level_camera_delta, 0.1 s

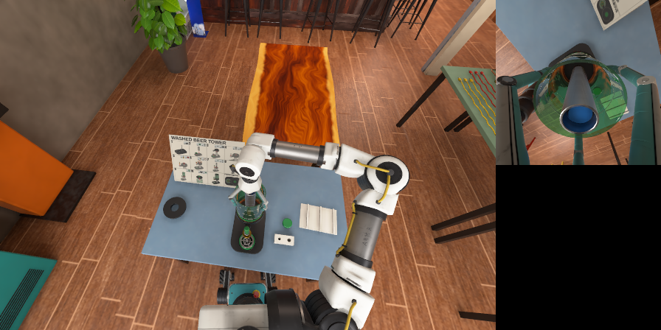R 6 804 332, 0 100 0, 93 0 36, 118, tips 0 -63 199, 58 32 199, -57 34 199. Base. Camera 1114, 0 85 53, 100 0 0

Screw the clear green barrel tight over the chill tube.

R502510500499557500485t500539497i445470491m553469491 B500500500
